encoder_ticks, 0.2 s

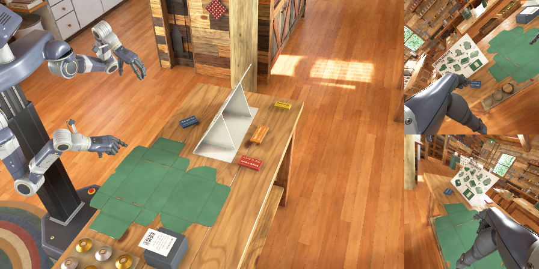R joints 13 20 -32 115 35 -84 -2, 429 8 143, 1 33 -94, 76 61 22, 72, tips 15 -12 123, 15 106 124, 7 44 75, -10 40 66, -22 39 60. L joints -95 -67 145 125 80 -114 20, 334 354 292, 0 0 -100, -100 0 0, 96, tips 15 12 123, 21 -106 124, 4 -106 125, -13 -107 122, -28 -104 102. Torso joints 564. Base. Camera 1314 -792 1169, -36 66 -66, 91 41 -9
2200,2275,1683,3358,2448,1097,2028,72,15,-12,123,15,106,124,7,44,75,-10,40,66,-22,39,60,965,1291,3694,3474,2954,754,2272,96,15,12,123,21,-106,124,4,-106,125,-13,-107,122,-28,-104,102,564,0,0,2048

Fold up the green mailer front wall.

2220,2176,1712,3393,2439,1151,1926,72,15,-12,123,16,106,124,6,44,75,-10,40,66,-22,39,60,964,1290,3694,3473,2954,753,2273,96,15,12,123,21,-106,124,4,-106,125,-13,-107,122,-28,-104,102,564,0,0,2048
